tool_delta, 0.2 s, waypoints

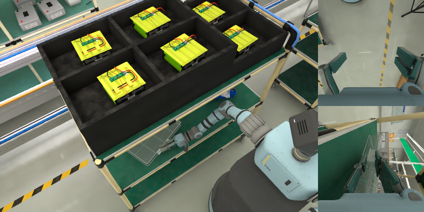R -51 1381 623, -91 26 -34, -27 -96 -3, 21. L 171 1298 -94, 0 100 0, 54 0 -84, 120. Camera 2032, -5 82 57, 100 6 0

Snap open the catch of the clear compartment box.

R502504499511504514490 L500500500
